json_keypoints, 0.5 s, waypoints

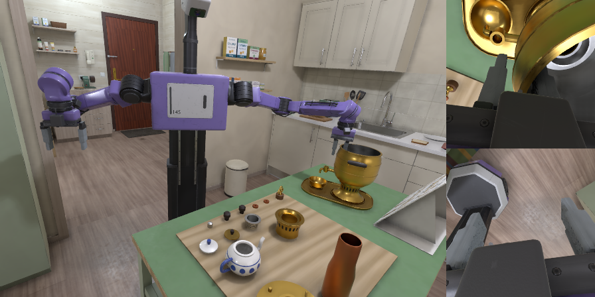R 319 -430 285, 0 0 -100, 0 -100 0, 94. L 238 704 212, 0 0 -100, 68 73 0, 33. Base. Camera 1160 -67 578, -92 20 -34, 19 98 6
{"right": {"points": [319.2, -430.2, 404.5, 319.3, -373.2, 284.5, 319.2, -487.2, 284.5]}, "left": {"points": [238.1, 703.9, 331.9, 256.1, 723.2, 211.9, 219.8, 684.4, 211.9]}, "base": [0.0, 0.0, 0.000]}

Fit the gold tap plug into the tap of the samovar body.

{"right": {"points": [319.6, -430.1, 404.5, 319.6, -373.1, 284.5, 319.6, -487.1, 284.5]}, "left": {"points": [237.0, 704.0, 347.9, 255.6, 724.0, 228.1, 219.2, 685.2, 227.8]}}
